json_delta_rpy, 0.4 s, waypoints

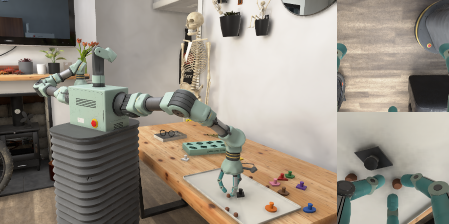R 100 -717 33, 0 0 -100, -94 34 0, 29, tips 0 -22 146, 19 11 147, -19 11 147. L 277 458 287, 0 0 -100, 0 -100 0, 142, tips 0 82 147, 71 -41 147, -71 -41 147. Base. Camera -958 -1070 609, 82 53 -21, 55 -84 2

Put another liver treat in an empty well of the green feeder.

{"right": {"position": {"x": 0.6, "y": -0.1, "z": -12.0}, "rotation": {"roll": -0.1, "pitch": -0.1, "yaw": 0.0}, "grip": 0.18, "thumb": {"thumb_x": 0.0, "thumb_y": -0.2, "thumb_z": 0.1}, "index": {"index_x": -2.0, "index_y": -1.0, "index_z": 0.0}, "middle": {"middle_x": 2.0, "middle_y": -1.0, "middle_z": 0.0}}, "left": {"position": {"x": -0.1, "y": -0.1, "z": 0.1}, "rotation": {"roll": 0.0, "pitch": -0.1, "yaw": 0.0}}}
